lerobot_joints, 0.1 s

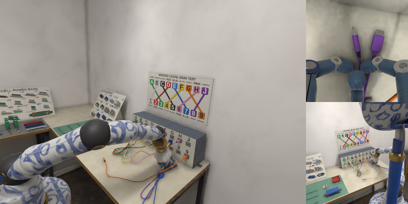R joints -123 -58 -122 81 -52 47 119, 652 -213 2, 38 3 -93, -32 -93 -16, 18, tips 0 -15 132, 13 7 132, 18 -10 95. Torso joints 426. Base. Camera 30 -677 561, 70 67 -24, 70 -71 6
{"j1.pos": -123.1, "j2.pos": -57.6, "j3.pos": -122.1, "j4.pos": 81.4, "j5.pos": -51.8, "j6.pos": 46.7, "j7.pos": 118.6, "grip.pos": 13, "thumb_x.pos": 0.0, "thumb_y.pos": -15.4, "thumb_z.pos": 132.5, "index_x.pos": 13.3, "index_y.pos": 7.2, "index_z.pos": 132.4, "middle_x.pos": 17.6, "middle_y.pos": -10.3, "middle_z.pos": 95.2, "t1.pos": 425.7, "forward.pos": 0.0, "left.pos": 0.0, "turn_left.pos": 0.0}

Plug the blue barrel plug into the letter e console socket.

{"j1.pos": -123.7, "j2.pos": -58.9, "j3.pos": -120.5, "j4.pos": 79.7, "j5.pos": -51.1, "j6.pos": 50.4, "j7.pos": 113.1, "grip.pos": 13, "thumb_x.pos": 0.0, "thumb_y.pos": -15.5, "thumb_z.pos": 132.5, "index_x.pos": 13.2, "index_y.pos": 7.2, "index_z.pos": 132.4, "middle_x.pos": 17.7, "middle_y.pos": -10.4, "middle_z.pos": 95.0, "t1.pos": 425.7, "forward.pos": 0.0, "left.pos": 0.0, "turn_left.pos": 0.0}
